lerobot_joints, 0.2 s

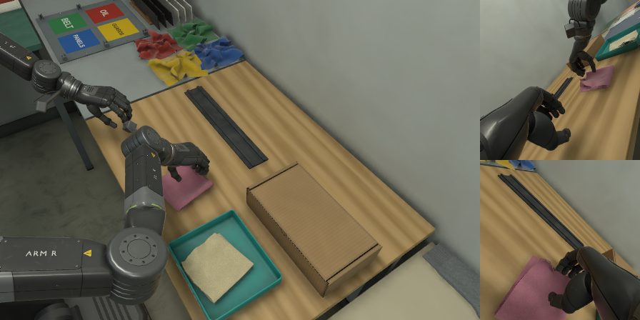R joints 68 24 -87 93 34 -68 69, 523 -33 51, 1 0 -100, 99 15 1, 42, tips 14 19 124, 21 75 125, 4 76 125, -12 76 122, -27 78 109. L joints 86 71 -120 120 -12 -12 89, 430 205 96, 32 -26 -91, -70 58 -41, 28, tips 15 -25 124, 21 -68 126, 4 -69 125, -13 -69 122, -28 -71 109. Torso joints 366. Base. Camera 298 -649 841, 36 55 -76, 84 -54 0
{"right_j1.pos": 67.7, "right_j2.pos": 24.4, "right_j3.pos": -87.2, "right_j4.pos": 93.2, "right_j5.pos": 34.1, "right_j6.pos": -68.1, "right_j7.pos": 69.3, "right_grip.pos": 43, "right_thumb_x.pos": 14.4, "right_thumb_y.pos": 18.8, "right_thumb_z.pos": 124.2, "right_index_x.pos": 21.0, "right_index_y.pos": 75.2, "right_index_z.pos": 125.3, "right_middle_x.pos": 4.2, "right_middle_y.pos": 75.7, "right_middle_z.pos": 125.4, "right_ring_x.pos": -12.5, "right_ring_y.pos": 75.7, "right_ring_z.pos": 121.5, "right_little_x.pos": -27.3, "right_little_y.pos": 78.1, "right_little_z.pos": 109.5, "left_j1.pos": 86.5, "left_j2.pos": 71.4, "left_j3.pos": -119.8, "left_j4.pos": 119.7, "left_j5.pos": -12.3, "left_j6.pos": -12.0, "left_j7.pos": 89.4, "left_grip.pos": 30, "left_thumb_x.pos": 14.9, "left_thumb_y.pos": -25.0, "left_thumb_z.pos": 124.4, "left_index_x.pos": 21.2, "left_index_y.pos": -68.2, "left_index_z.pos": 125.5, "left_middle_x.pos": 4.2, "left_middle_y.pos": -68.7, "left_middle_z.pos": 125.3, "left_ring_x.pos": -12.7, "left_ring_y.pos": -68.8, "left_ring_z.pos": 121.9, "left_little_x.pos": -27.5, "left_little_y.pos": -71.1, "left_little_z.pos": 109.1, "t1.pos": 366.0, "forward.pos": 0.0, "left.pos": 0.0, "turn_left.pos": 0.0}

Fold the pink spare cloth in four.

{"right_j1.pos": 66.1, "right_j2.pos": 24.7, "right_j3.pos": -87.7, "right_j4.pos": 94.0, "right_j5.pos": 30.8, "right_j6.pos": -67.4, "right_j7.pos": 71.1, "right_grip.pos": 43, "right_thumb_x.pos": 14.5, "right_thumb_y.pos": 18.5, "right_thumb_z.pos": 124.2, "right_index_x.pos": 21.0, "right_index_y.pos": 75.8, "right_index_z.pos": 125.3, "right_middle_x.pos": 4.3, "right_middle_y.pos": 75.8, "right_middle_z.pos": 125.3, "right_ring_x.pos": -12.4, "right_ring_y.pos": 76.2, "right_ring_z.pos": 121.5, "right_little_x.pos": -27.3, "right_little_y.pos": 78.3, "right_little_z.pos": 109.5, "left_j1.pos": 86.4, "left_j2.pos": 71.4, "left_j3.pos": -119.8, "left_j4.pos": 119.7, "left_j5.pos": -12.3, "left_j6.pos": -12.0, "left_j7.pos": 89.4, "left_grip.pos": 30, "left_thumb_x.pos": 14.6, "left_thumb_y.pos": -24.3, "left_thumb_z.pos": 124.4, "left_index_x.pos": 21.2, "left_index_y.pos": -68.2, "left_index_z.pos": 125.5, "left_middle_x.pos": 4.2, "left_middle_y.pos": -68.7, "left_middle_z.pos": 125.3, "left_ring_x.pos": -12.7, "left_ring_y.pos": -69.3, "left_ring_z.pos": 121.9, "left_little_x.pos": -27.7, "left_little_y.pos": -71.6, "left_little_z.pos": 109.1, "t1.pos": 366.0, "forward.pos": 0.0, "left.pos": 0.0, "turn_left.pos": 0.0}
